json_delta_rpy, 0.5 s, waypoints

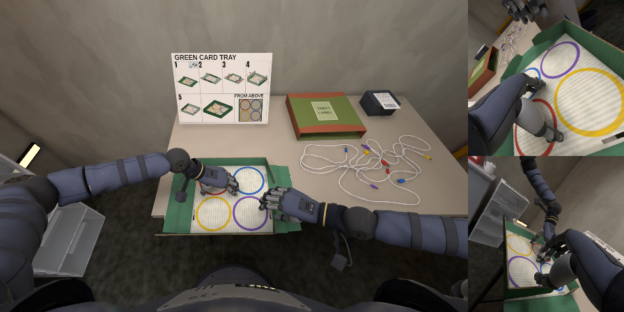R 321 -109 903, 22 50 -84, 33 77 55, 46, tips 15 17 124, 21 77 126, 4 77 125, -12 78 122, -28 80 109. L 422 54 815, 1 -2 -100, -1 100 -2, 96, tips 15 11 123, 21 -105 124, 4 -106 125, -13 -107 122, -28 -103 103. Base. Head 0 54. Camera 121 0 1463, 58 0 -81, 0 -100 0

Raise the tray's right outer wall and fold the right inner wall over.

{"right": {"position": {"x": -4.0, "y": -17.4, "z": 1.2}, "rotation": {"roll": 0.1, "pitch": 0.0, "yaw": 6.3}, "grip": 0.47, "thumb": {"thumb_x": -0.5, "thumb_y": 0.2, "thumb_z": 0.0}, "index": {"index_x": 0.0, "index_y": 0.2, "index_z": 0.0}, "middle": {"middle_x": 0.0, "middle_y": -0.2, "middle_z": 0.2}, "ring": {"ring_x": 0.0, "ring_y": -0.1, "ring_z": 0.0}, "little": {"little_x": 0.1, "little_y": 0.2, "little_z": 0.1}}, "left": {"position": {"x": -1.5, "y": 3.3, "z": -10.4}, "rotation": {"roll": 1.6, "pitch": 0.7, "yaw": 0.0}, "grip": 0.90, "thumb": {"thumb_x": 0.5, "thumb_y": -2.5, "thumb_z": 0.5}, "index": {"index_x": -0.1, "index_y": 0.0, "index_z": 0.0}, "middle": {"middle_x": 0.0, "middle_y": 5.0, "middle_z": 2.9}, "little": {"little_x": -0.3, "little_y": -1.3, "little_z": -0.9}}, "base": {"forward": 0.2, "left": 0.0, "turn_left": 0.0}}
